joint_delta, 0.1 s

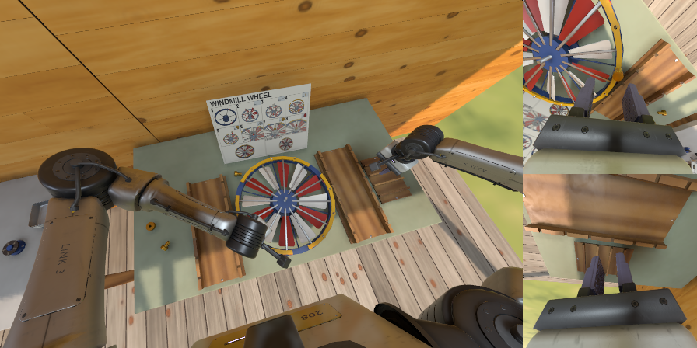R joints 58 88 -86 111 -101 64 -84, 356 -508 193, 0 1 -100, 95 32 0, 22. L joints 82 11 -115 134 62 -73 156, 241 -6 214, 1 -10 -99, -47 88 -9, 46. Torso joints 483. Base. Head -15 69. Camera 214 -14 800, 35 -9 -93, -26 -97 0

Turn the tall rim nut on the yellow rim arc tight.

R499499499499499499500500 L529503476496532507539500 T501
